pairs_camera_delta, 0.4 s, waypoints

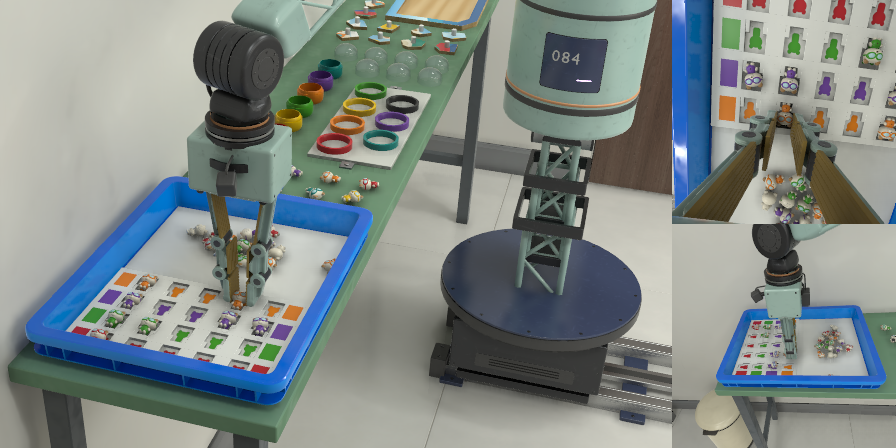R -133 86 1431, -3 86 51, -96 -18 23, 21. Camera 847, 3 -86 -51

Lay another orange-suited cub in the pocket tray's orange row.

position x=+0 y=+0 z=+0 rotation rx=-0.1 ry=+0.0 rz=+0.0 grip=+16
